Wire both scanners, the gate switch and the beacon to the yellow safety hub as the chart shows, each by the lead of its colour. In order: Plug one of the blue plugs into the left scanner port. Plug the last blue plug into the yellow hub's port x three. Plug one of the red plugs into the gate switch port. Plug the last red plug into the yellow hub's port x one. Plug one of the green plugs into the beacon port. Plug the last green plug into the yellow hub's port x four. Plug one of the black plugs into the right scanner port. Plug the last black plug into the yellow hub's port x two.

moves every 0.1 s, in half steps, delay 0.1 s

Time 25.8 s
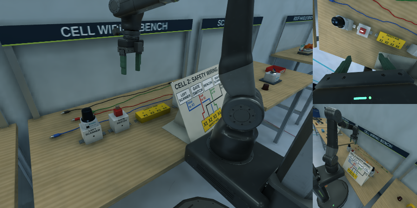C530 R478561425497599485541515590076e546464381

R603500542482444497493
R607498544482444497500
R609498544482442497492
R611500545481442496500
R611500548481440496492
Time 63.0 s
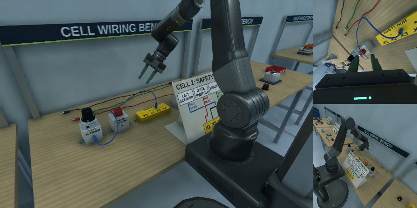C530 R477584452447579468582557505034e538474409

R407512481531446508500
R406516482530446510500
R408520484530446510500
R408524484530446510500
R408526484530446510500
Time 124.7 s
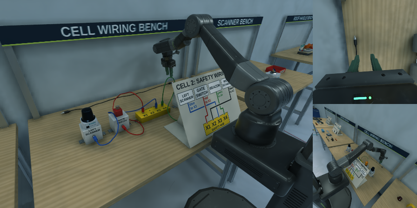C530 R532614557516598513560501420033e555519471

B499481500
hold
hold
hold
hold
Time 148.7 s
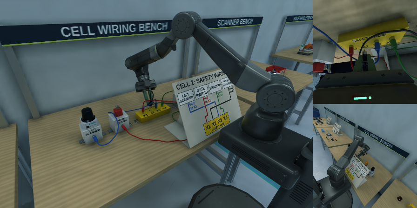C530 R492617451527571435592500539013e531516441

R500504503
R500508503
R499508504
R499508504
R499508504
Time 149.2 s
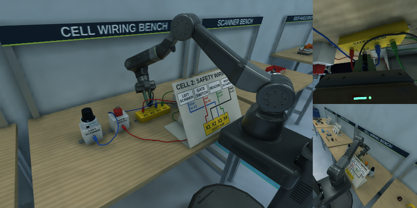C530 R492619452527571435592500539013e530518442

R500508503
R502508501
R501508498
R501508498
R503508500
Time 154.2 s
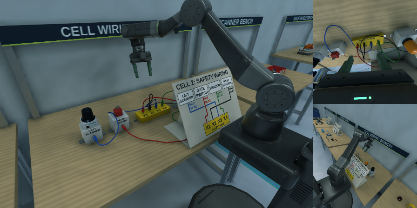C530 R483586473520589458589502546070e538504439

hold
hold
hold
hold
hold
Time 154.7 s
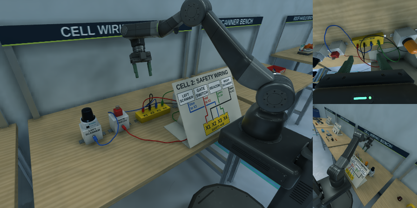C530 R483586473520589458589502546070e538504439

done
